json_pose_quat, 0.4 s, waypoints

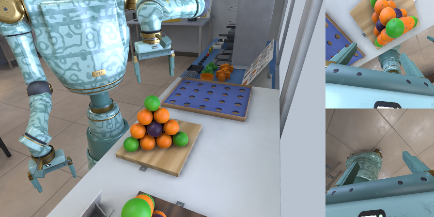R 360 -282 767, 0 0 -100, 0 -100 0, 110. L 407 142 1097, 0 0 -100, -20 -98 0, 110. Base. Camera 1024 -159 1385, -75 39 -53, 49 87 -6
{"right": {"position": [0.360, -0.282, 0.767], "rotation": [0.000, -1.000, 0.000, 0.000], "gripper": 0.110}, "left": {"position": [0.407, 0.142, 1.097], "rotation": [0.002, -0.995, 0.099, 0.000], "gripper": 0.110}, "base": [0.000, 0.000, 0.000]}

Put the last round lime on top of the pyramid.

{"right": {"position": [0.360, -0.283, 0.767]}, "left": {"position": [0.350, 0.196, 1.109], "rotation": [0.003, -0.995, 0.099, 0.005]}, "base": [0.000, 0.000, -0.001]}
